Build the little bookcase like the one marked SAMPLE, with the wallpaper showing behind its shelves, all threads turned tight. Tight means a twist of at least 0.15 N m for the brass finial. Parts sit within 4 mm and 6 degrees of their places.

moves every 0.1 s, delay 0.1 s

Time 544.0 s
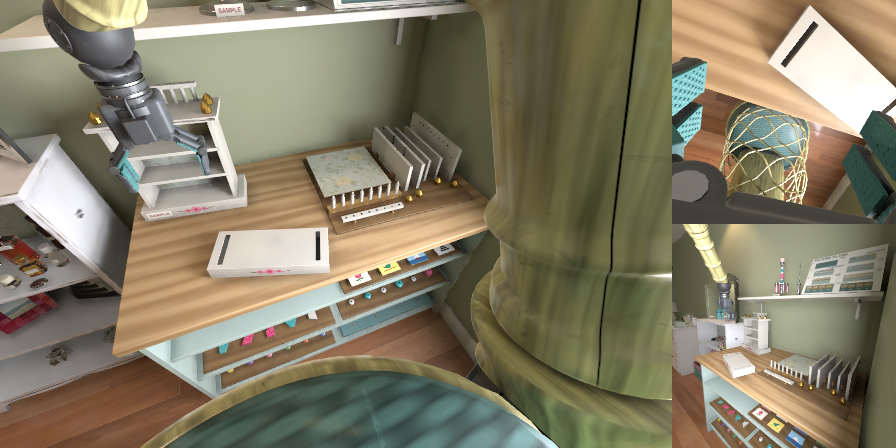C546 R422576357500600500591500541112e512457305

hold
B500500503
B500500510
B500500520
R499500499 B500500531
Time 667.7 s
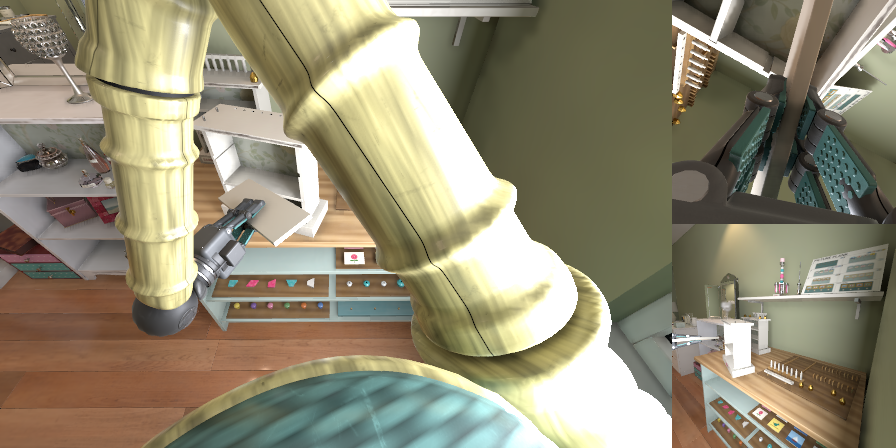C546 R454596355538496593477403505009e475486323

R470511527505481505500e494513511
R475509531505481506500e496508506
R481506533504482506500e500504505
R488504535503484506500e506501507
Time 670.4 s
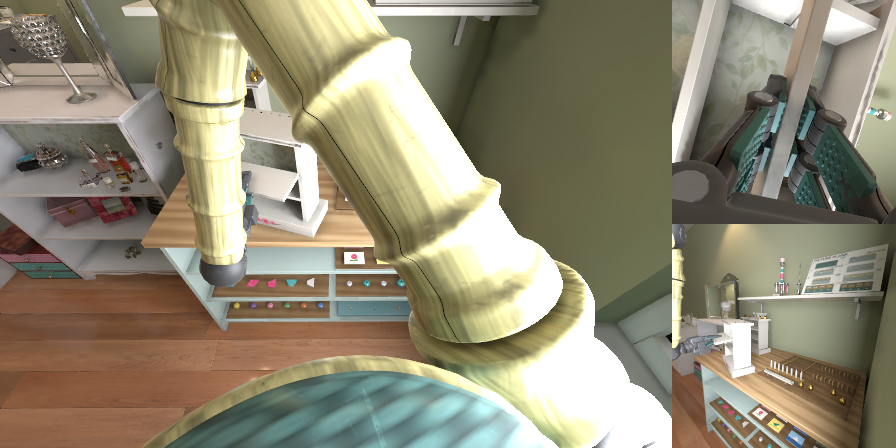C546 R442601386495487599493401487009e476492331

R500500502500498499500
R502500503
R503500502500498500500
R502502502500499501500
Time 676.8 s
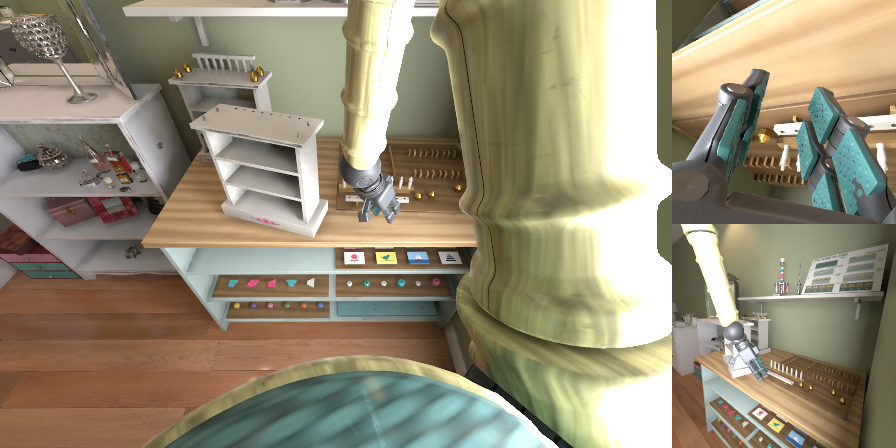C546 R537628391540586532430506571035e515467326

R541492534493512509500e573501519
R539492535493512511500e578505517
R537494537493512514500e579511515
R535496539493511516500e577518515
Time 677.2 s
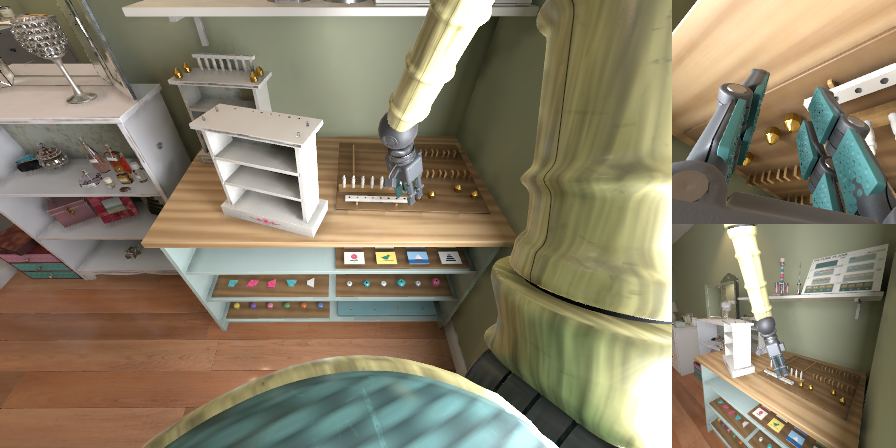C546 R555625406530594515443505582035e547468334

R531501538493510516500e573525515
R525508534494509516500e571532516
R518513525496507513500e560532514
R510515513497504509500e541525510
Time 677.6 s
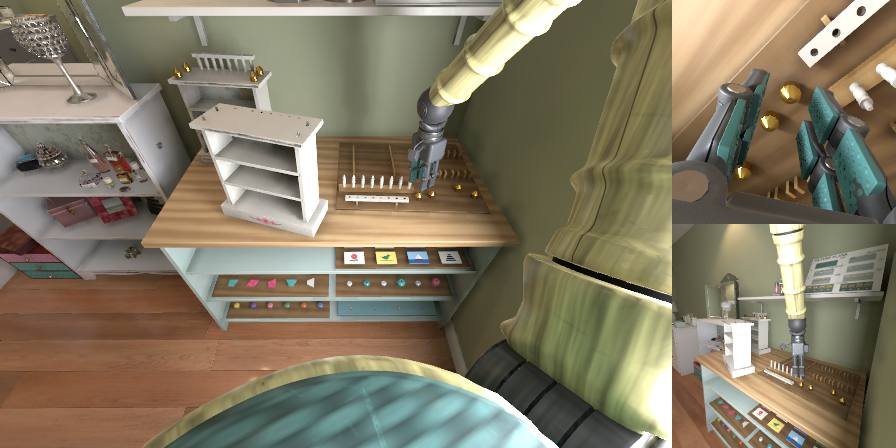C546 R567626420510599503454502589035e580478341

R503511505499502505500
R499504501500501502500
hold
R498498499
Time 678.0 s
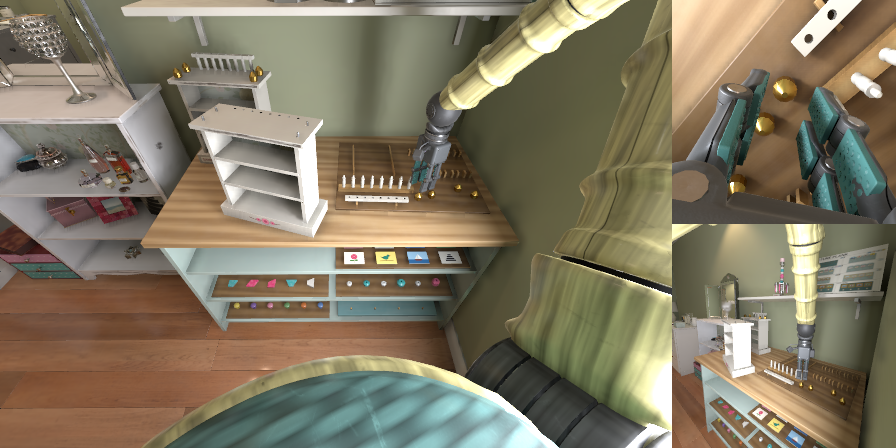C546 R570631424500600499458501591035e592486344

hold
hold
hold
R499499499
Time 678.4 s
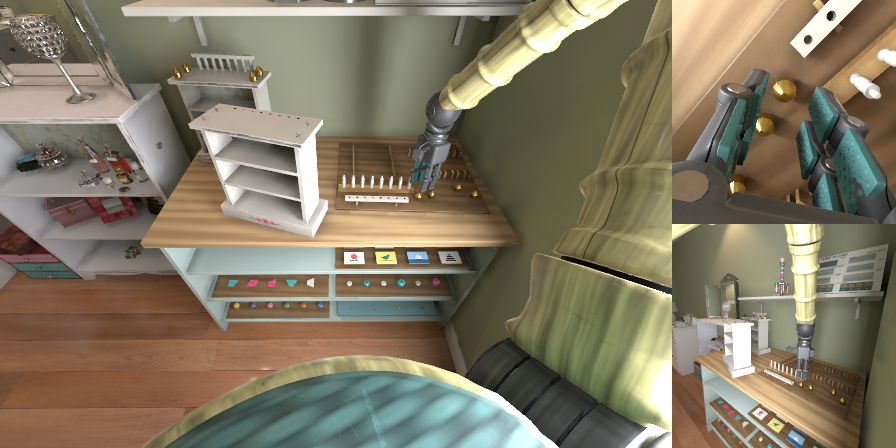C546 R569631424500600499458501591035e592486344

hold
hold
R500509500
R500518501
R501522502
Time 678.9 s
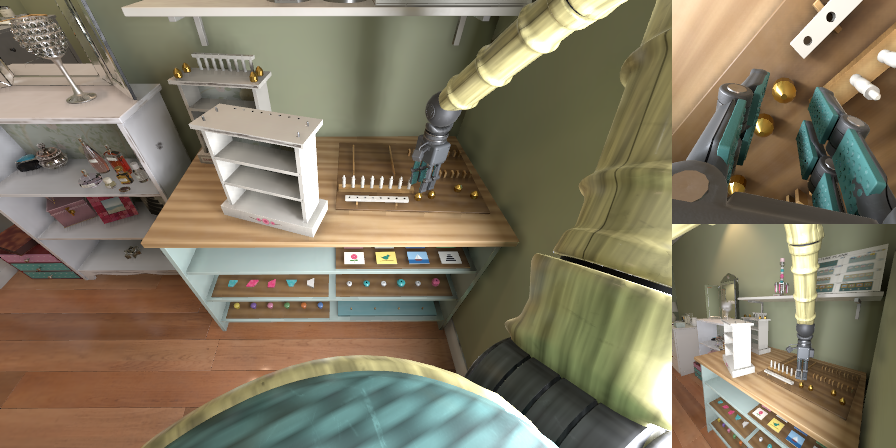C546 R569632424500600500458501591035e591486345

R501521501
R500517500501500500500
R499513499
R499507499
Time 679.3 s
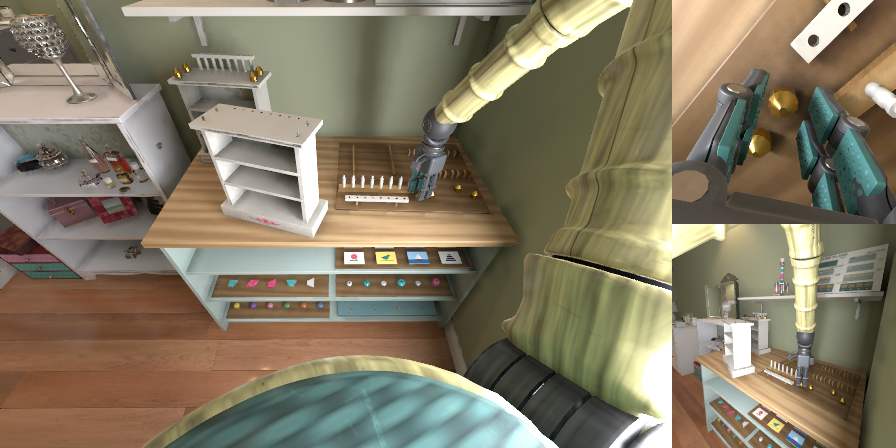C546 R570641424501600500458501591035e590491350

hold
hold
R500500500500500500482
hold
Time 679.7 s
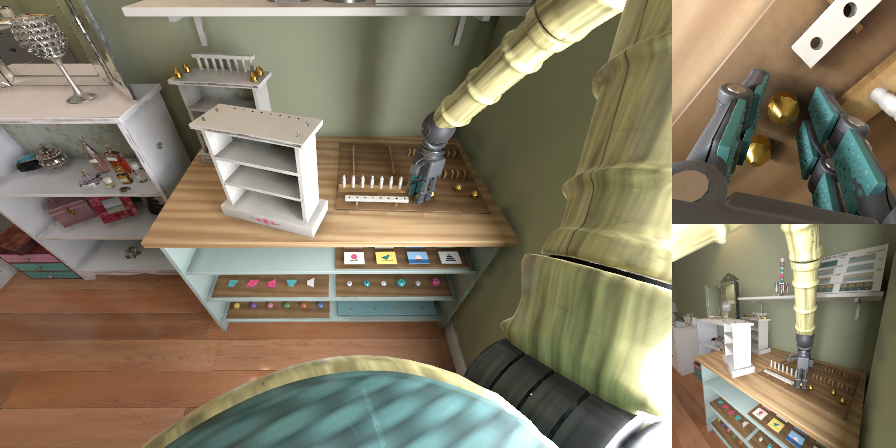C546 R570643424501600500458500591035e590492351

hold
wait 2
R499499500500500500495
hold
hold
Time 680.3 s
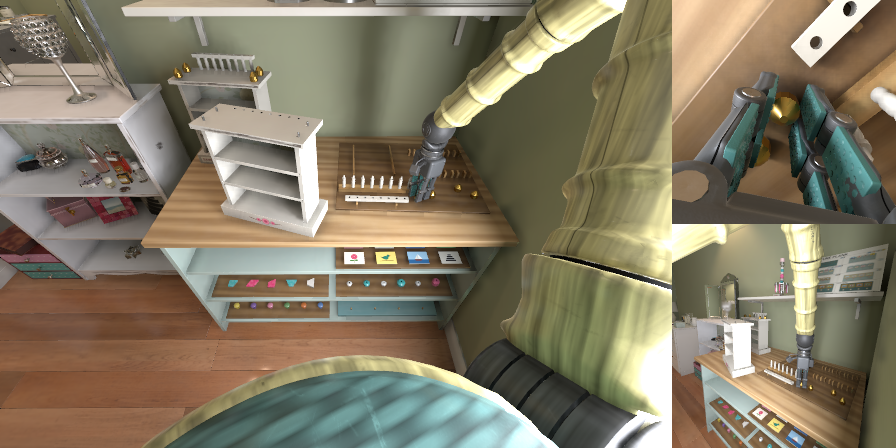C546 R570643424500600500458500591021e590492351

R500499499
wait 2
R499488500
R499475500
R500466499
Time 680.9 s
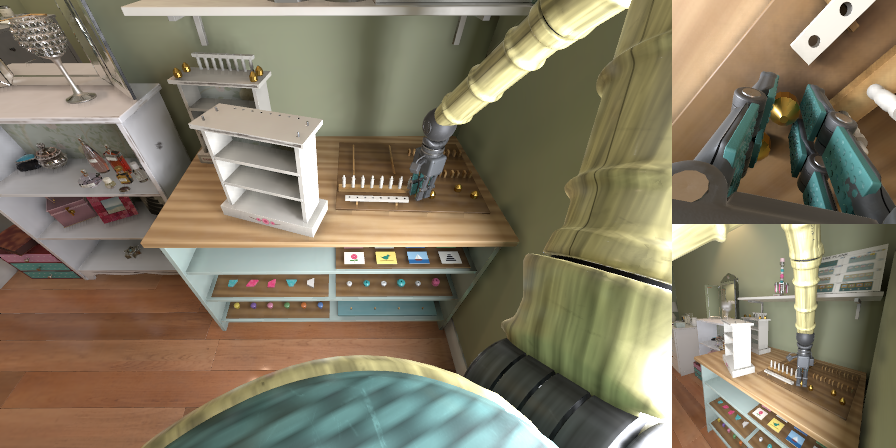C546 R570640424500600500458500591021e590491349

R499464499
R494469501500496498500
R488474501501491497500
R480472502503486495500
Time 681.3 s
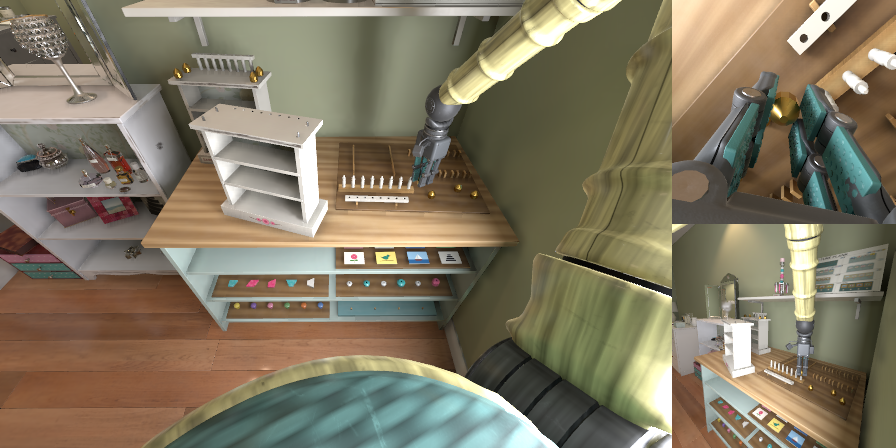C546 R568626424502600501454500589021e591484343

R473465503504482493500
R468461502503479492500
R465460503502478493500
R463460504501478494500
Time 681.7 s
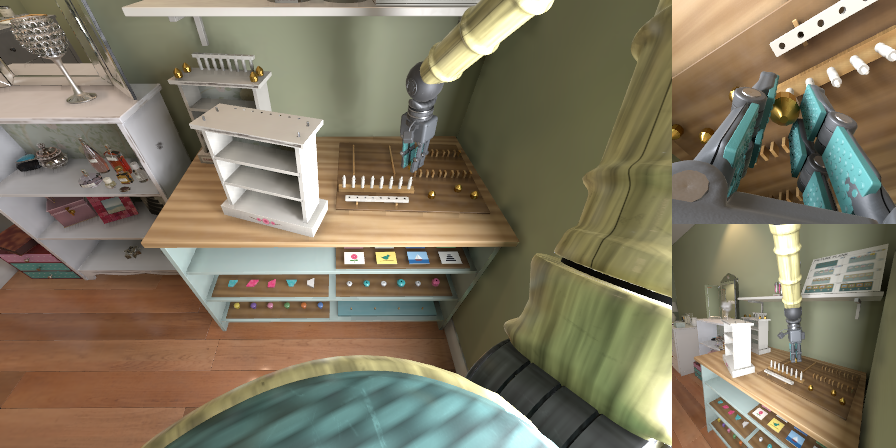C546 R556611426511599507431502572021e582476337

R462462504500478494500
R461462504499477495500
R460462504498477496500
R460463504497478498500
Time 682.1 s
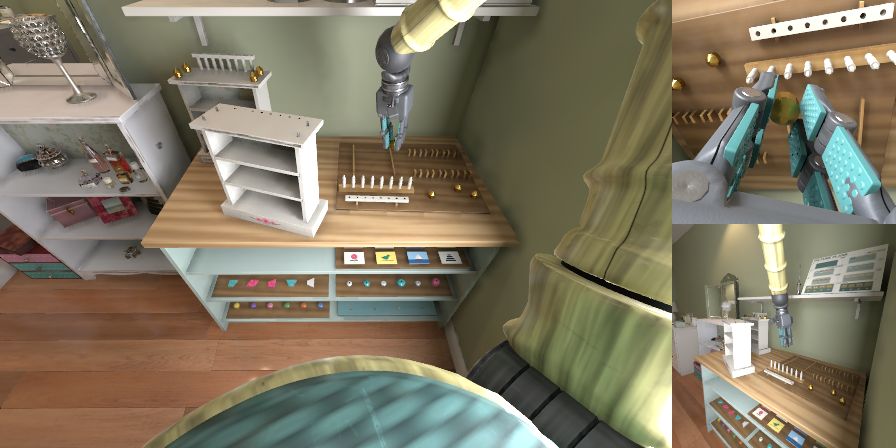C546 R540594428516598511411509545021e576470333

R459465504495478500500
R457467504494478501500
R457468504494478502500
R455470503494479504500
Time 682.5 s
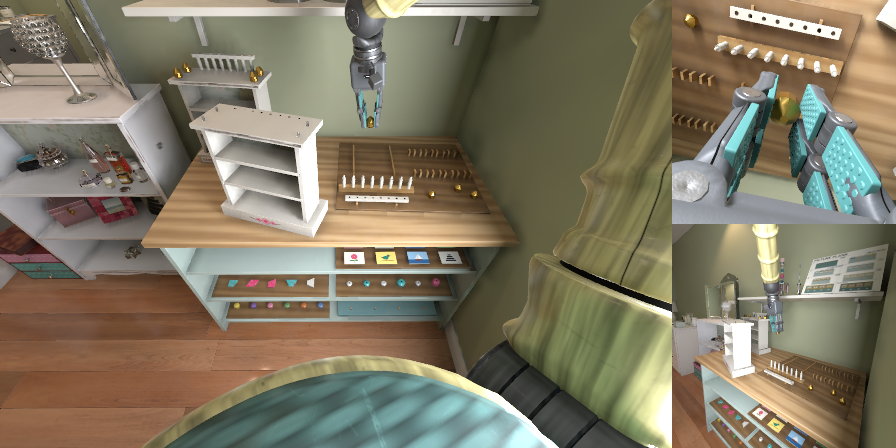C546 R521579429513599509401512512021e574470333

R454472503493479506500
R453474503494479507500
R453477502494481506500
R451479501496488504500
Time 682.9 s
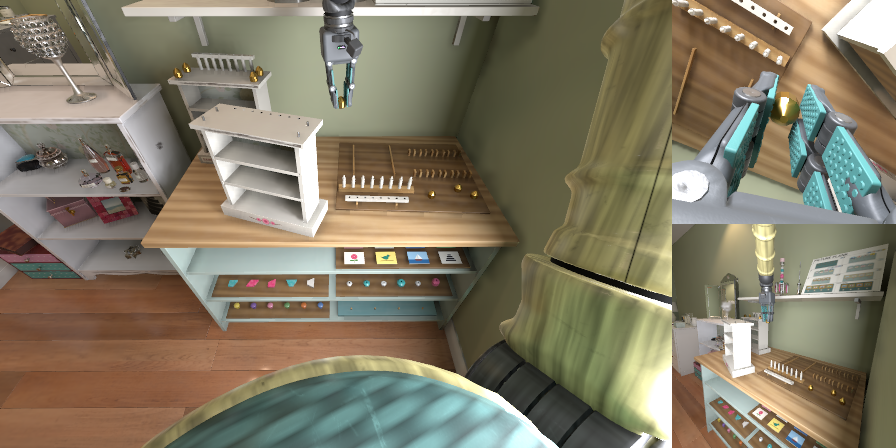C546 R501567431503600502402504480021e573475339

R448482501499495502500
R446485499500499501500
R447488498
R447492498
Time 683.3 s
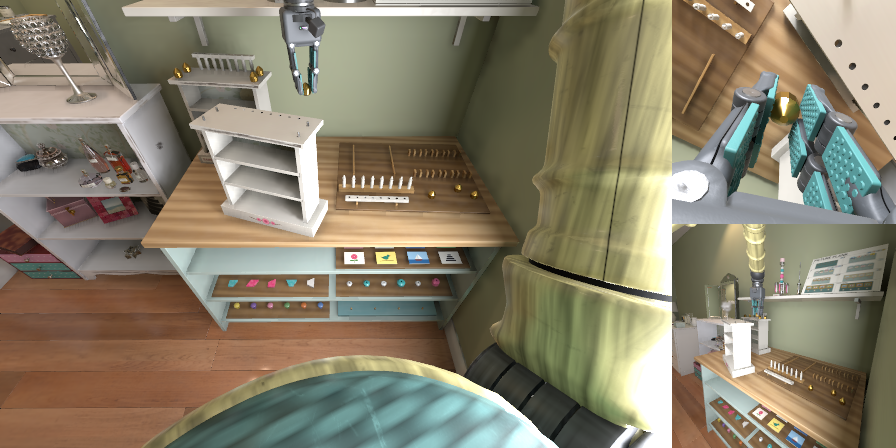C546 R478560431501600499404501472021e560476345

R447495498
R446497497
R446499495
R446502494
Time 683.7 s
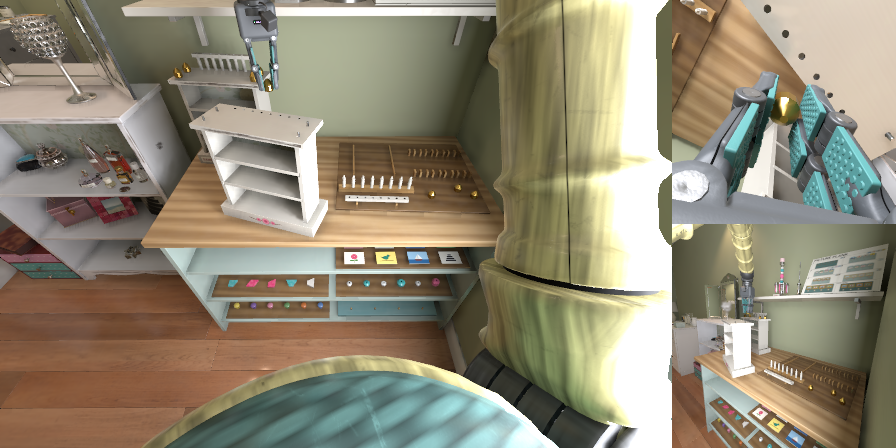C546 R455558430501600499404501472021e542478347

R447504493
R448506492
R452506492
R463506493
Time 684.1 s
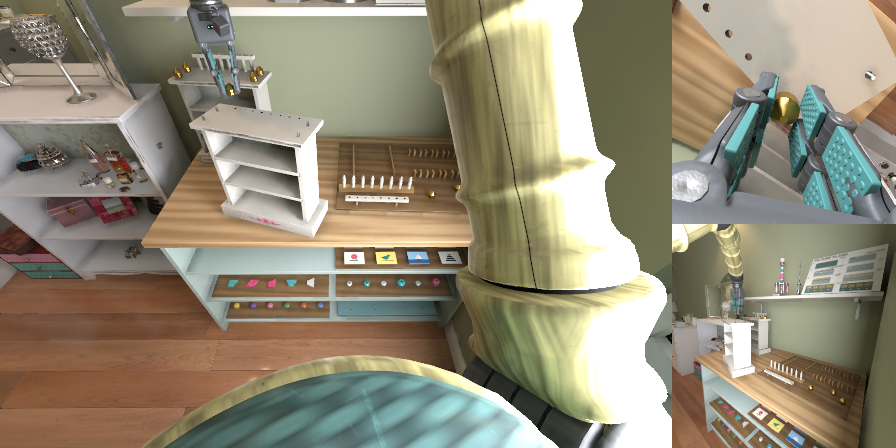C546 R432560427501600500404501472021e523483349

R476505496
R489502498
R497500499
hold
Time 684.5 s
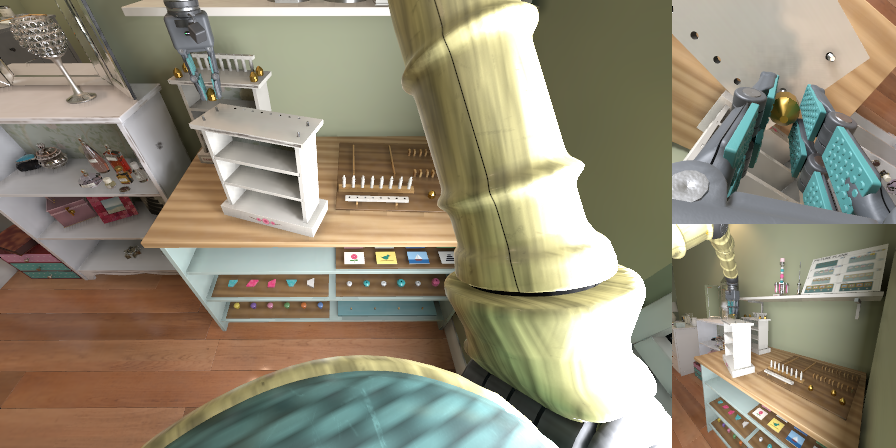C546 R423561426501600500404501472021e514486349

hold
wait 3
R501499500
hold
R501500500
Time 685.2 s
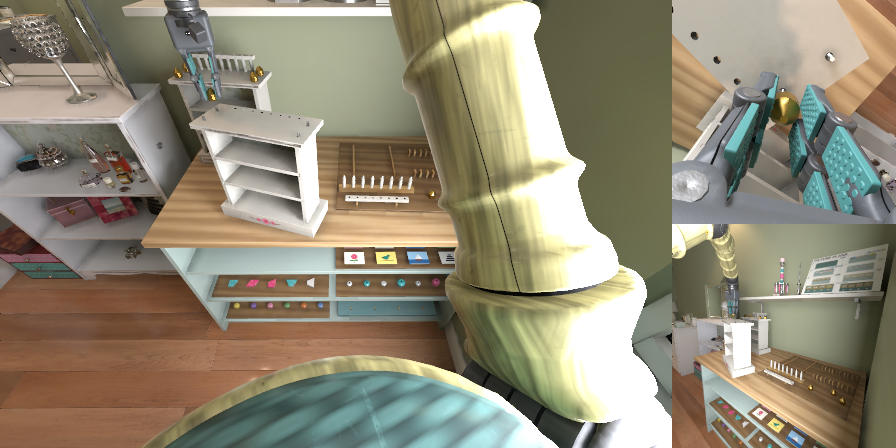C546 R423561426500600500404500472021e514486349

R500500500
hold
R499503500
R500509499
R500512500
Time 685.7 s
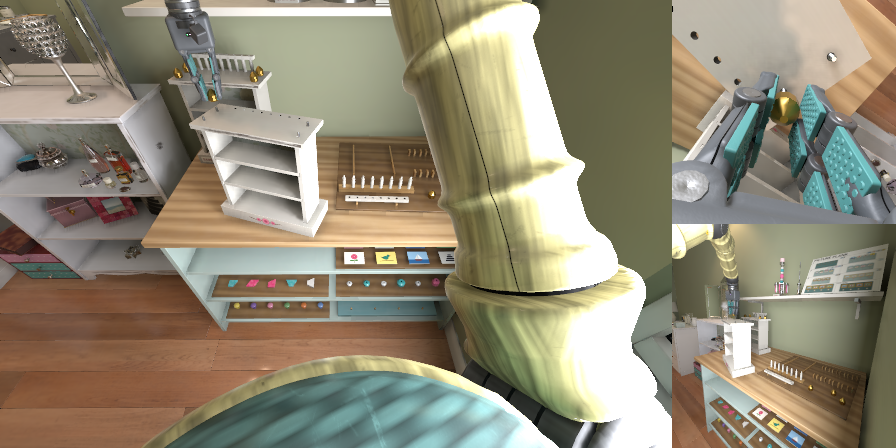C546 R423562426500600500404500472021e514486349

R500511500
R500510499
R500508499
R500506500500512500500
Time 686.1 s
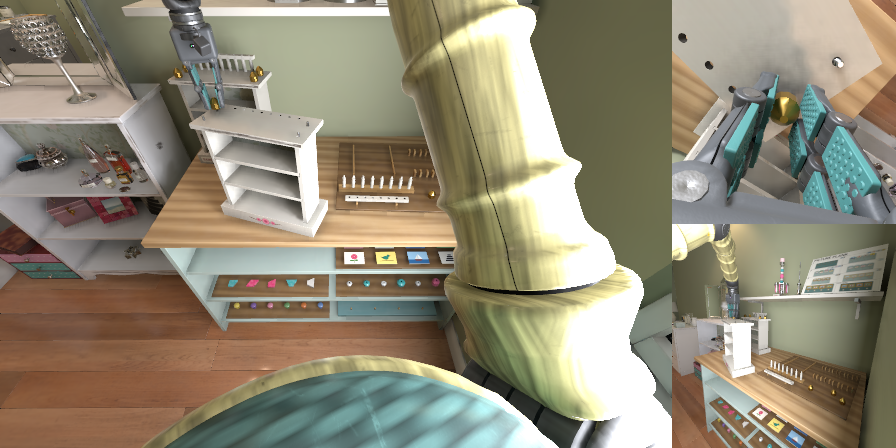C546 R423567426500600500404500472021e514487350

R500503500500534500500
R500503500500549500500
R500503500500554499500
R500503500500556499500
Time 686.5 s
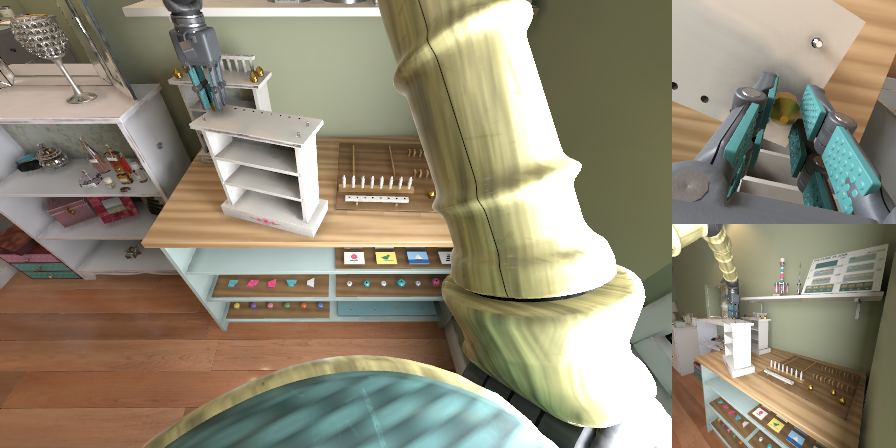C546 R423568426500600500403500524021e510485347

R500503500500556499500
R500503500500555499500
R500503500500555499500
R500503500500555499500
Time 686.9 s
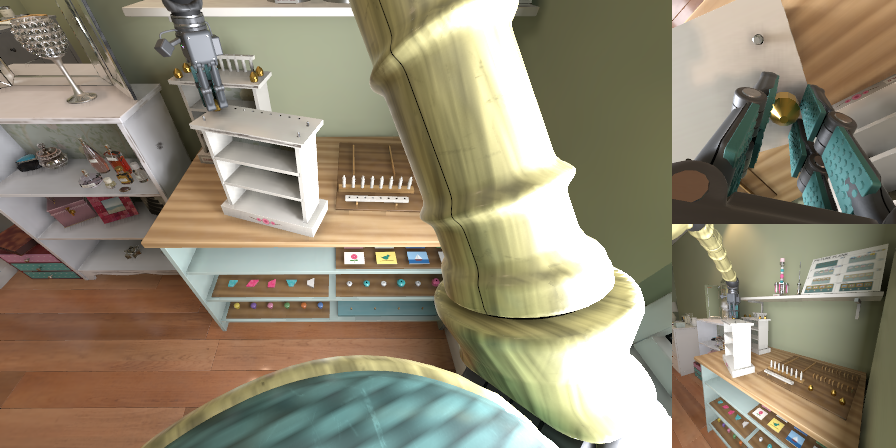C546 R423568426500600500452500588021e501482339

R500504500500555499500
R500504500500556499500e471500479
R500504500500556499500
R500504500500553499500
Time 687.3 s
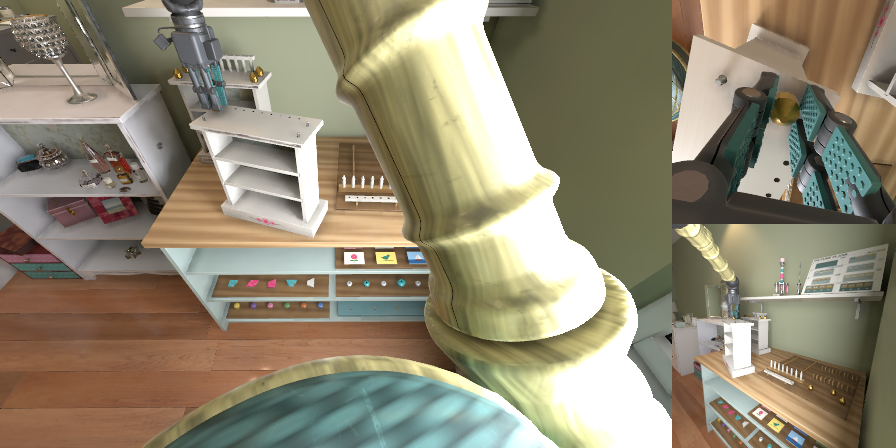C546 R423568426500600500522501597021e491481331

R500504501500549499500
R500504501500547499500e485505491
R500504500500547499500e495502497
R501504500500546499500e499501499
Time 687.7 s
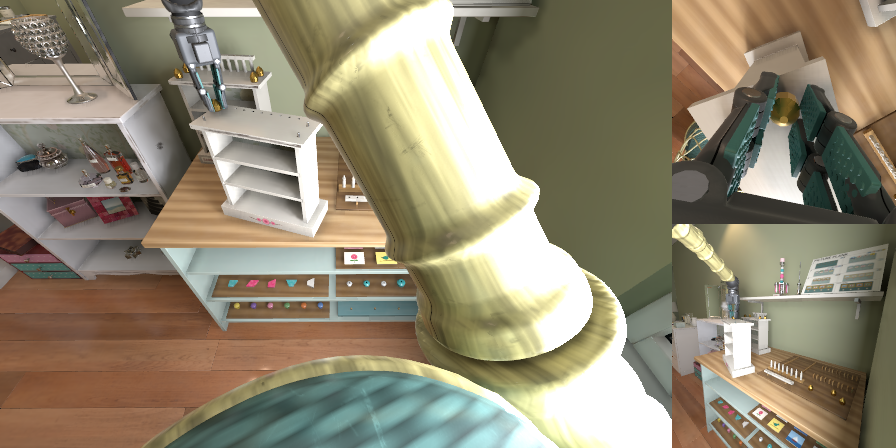C546 R423568426500600500587500549021e482482325

R501504500500545500500e500501501
R500504501500546500500e498501500
R500504501500546499500e497501500
R500504500500546499500e499501501
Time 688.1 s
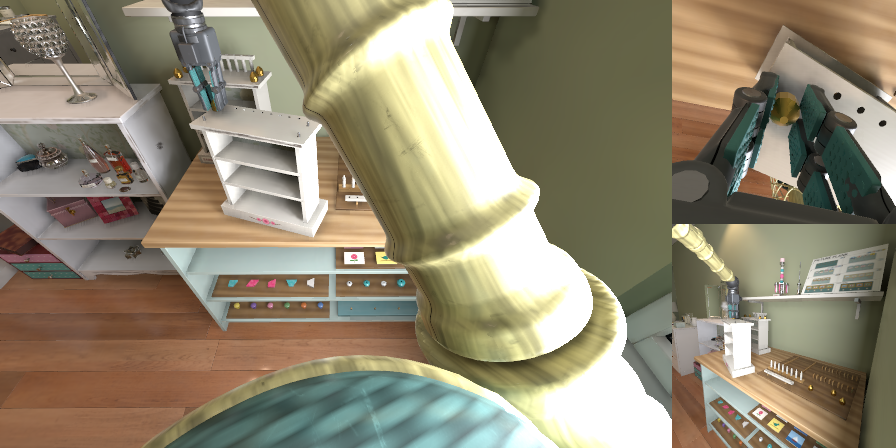C546 R423568426500600500599500483021e482482325

R500504500500546500500e498502499
R500504501500546500500e499501500
R499504500500546499500e502500503
R500504500500546499500e501500501
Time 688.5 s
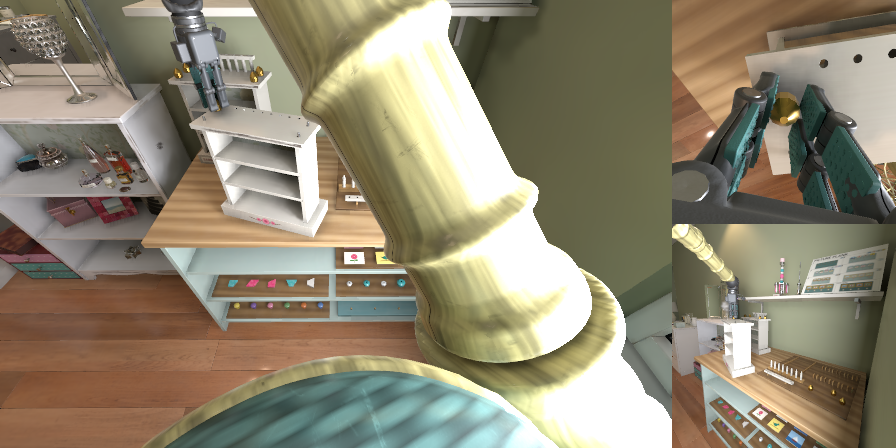C546 R423568426500600500566500425021e482483325

R501504500500546500500e499501499
R500504500500546500500e499501500
R499504501500546499500e497502499
R500504501500546499500e498501500
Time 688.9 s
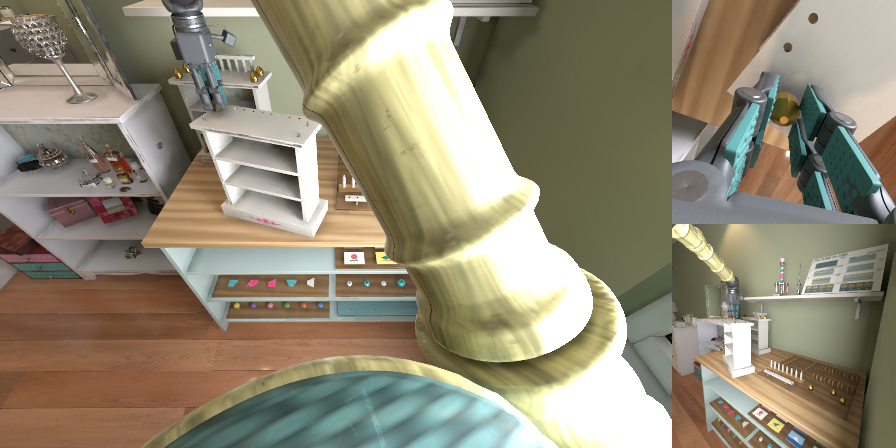C546 R423568426500600500503500400021e482482325

R500504500500537500500e498501499
R500504500500524500500e500501500
R500503500500512500500e501501501
hold
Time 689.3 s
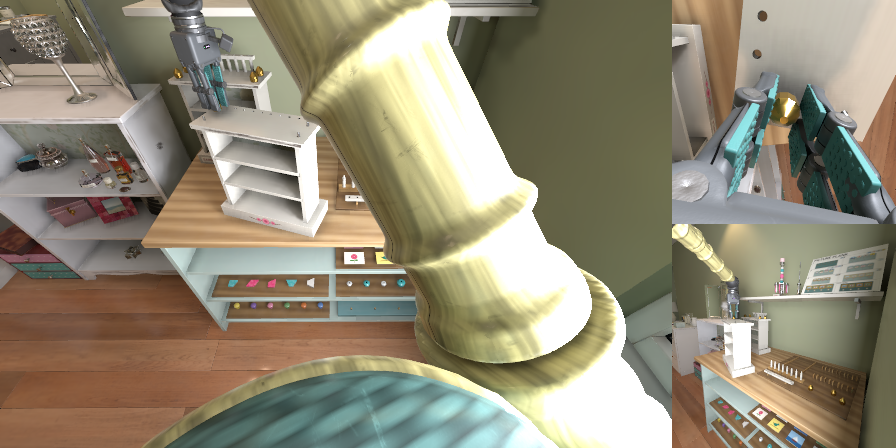C546 R423568426500600500458500409021e481482324

hold
R500503501500493500512
R500504501500484500500
R500502500500469500500
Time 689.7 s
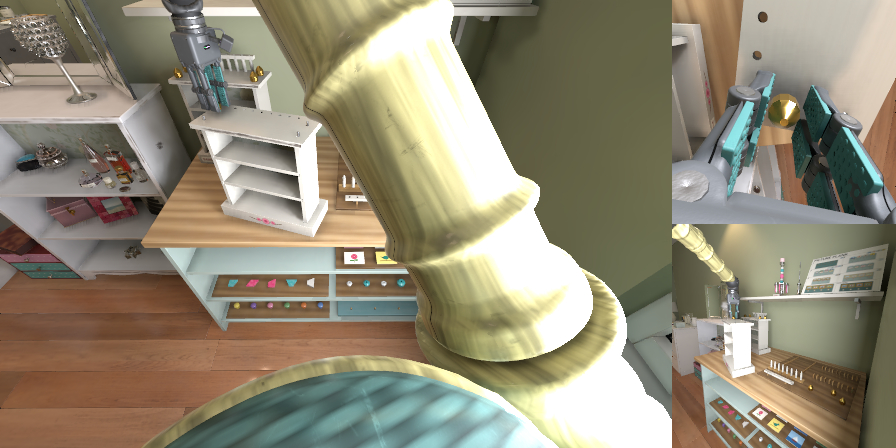C546 R423568426500600500464500407033e482482325

R500499499500455500500
R500498499500449500500e525496518
R500500500500448500500
R500500500500447500500
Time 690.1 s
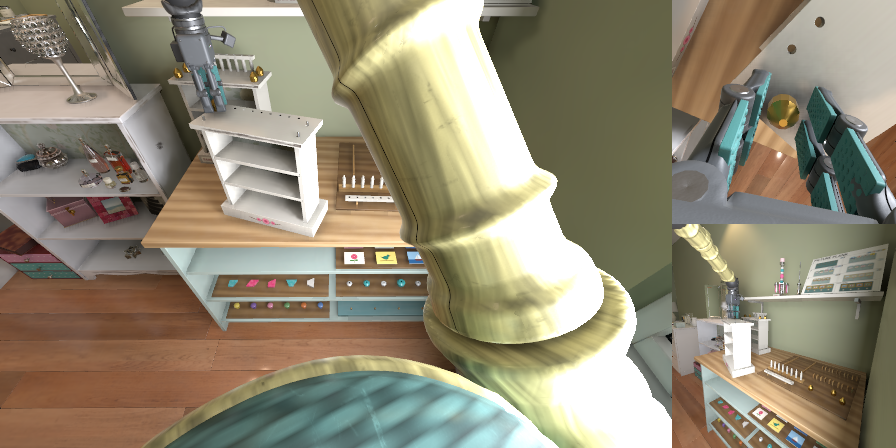C546 R423569426501600500529500404033e490481330

R500499499499447500500
R499498499499447500500
R500500500500448501500e524505520
R500500501500447501500
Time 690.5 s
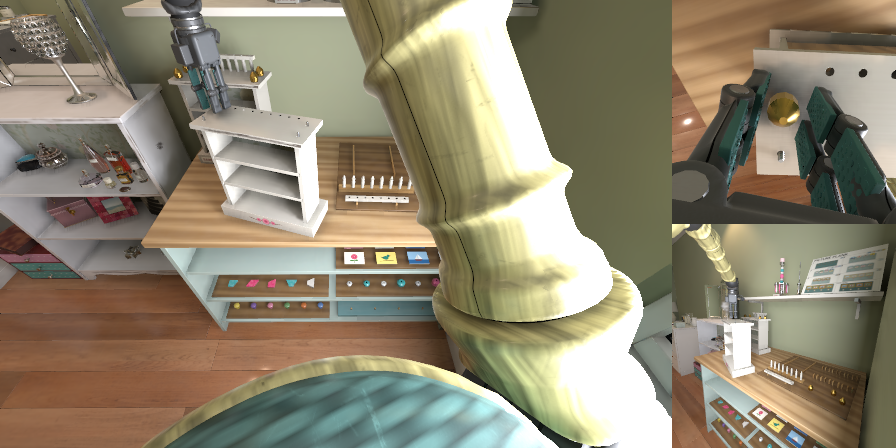C546 R423569426501600500589499454033e499482338

R500500500500447500500
R500499500500448500500
R499500499499448500500e520510520
R500500500499447500500
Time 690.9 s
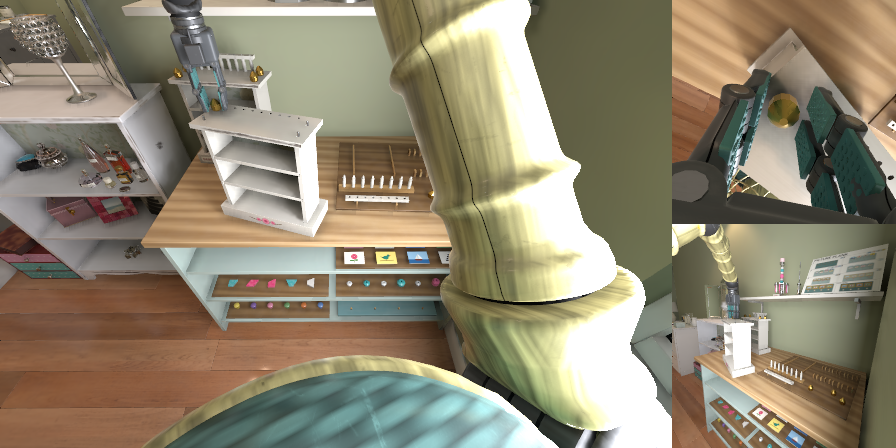C546 R423568426500600500595499531033e509484345

R500500501500447500500
R500500499500448500500
R499499498500447500500e517514517
R500499500500447500500
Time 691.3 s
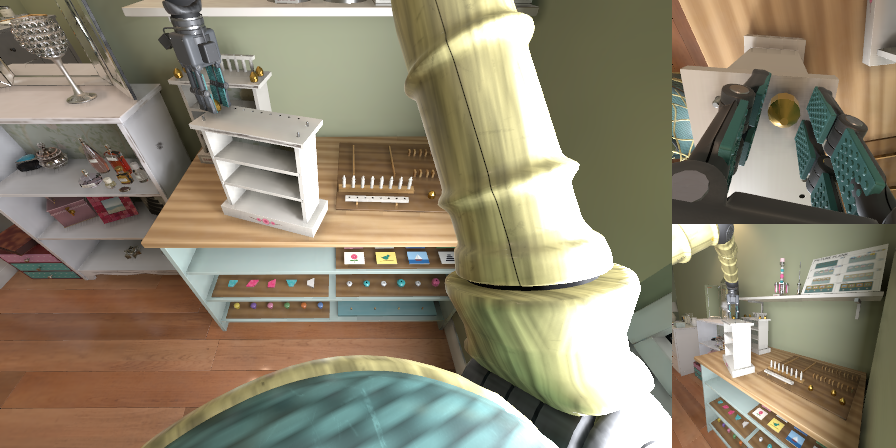C546 R423569426501600500544499590033e516489353

R501501501499447500500
R499500500499448500500
R499500499500447500500e513515515
R500499500500447501500
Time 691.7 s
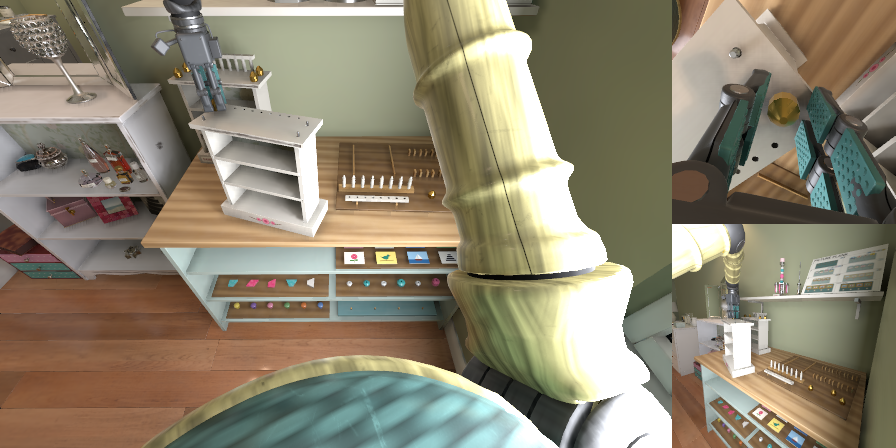C546 R423569426501600500466500594033e522495360

R501500500500447500500
R500500499500448500500
R499500499500447500500e508516512
R500500500500447500500
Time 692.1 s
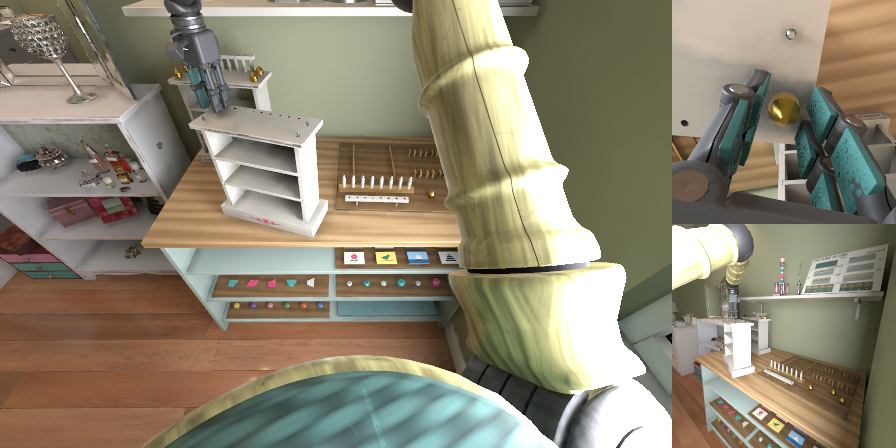C546 R423569426500600500409500542033e527501365

R500501500500451500484
R500500499500471500500
R499499499500495500500
R499500500500522500500e498497498
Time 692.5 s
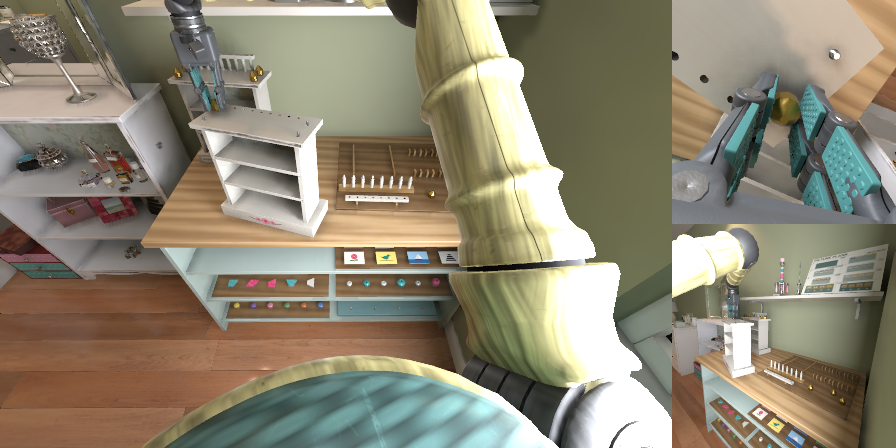C546 R423569426500600500401500488021e529506368

R500500500500543500500
R500500499500552500495
R500500499500555500500e493486489
R500500499500555500500
